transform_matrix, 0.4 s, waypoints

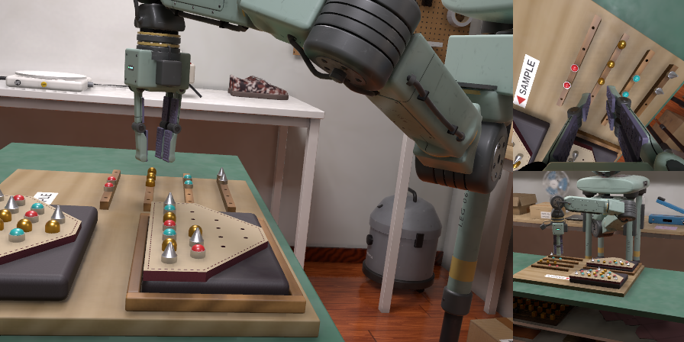R 687 -77 94, 0 0 -100, -88 -47 0, 26. Camera 671 789 258, -16 -96 -21, -99 15 9
matrix: 0.466 -0.885 -0.003 0.687 -0.885 -0.466 0.003 -0.077 -0.004 0.002 -1.000 0.094; gripper: 0.026

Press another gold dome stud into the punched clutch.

matrix: 0.465 -0.885 0.000 0.690 -0.885 -0.465 0.000 -0.095 0.000 0.000 -1.000 0.078
